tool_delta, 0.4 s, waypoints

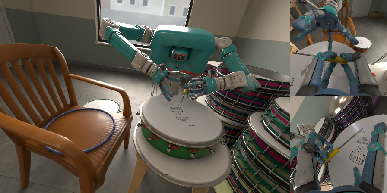R 175 226 541, 85 41 -34, -37 91 17, 126, tips 0 -71 123, 95 0 109, 0 71 124, -96 0 109. L 233 239 579, -91 37 16, -11 -61 79, 18, tips 0 15 122, 15 0 122, 0 -16 122, -16 0 122. Camera 959, 5 46 88, 99 -11 0

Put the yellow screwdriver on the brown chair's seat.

R499500509500500500490t500507499i501500500m500494499r499500499 L500500500500500500485t498478486i472503481m494530478r532503476
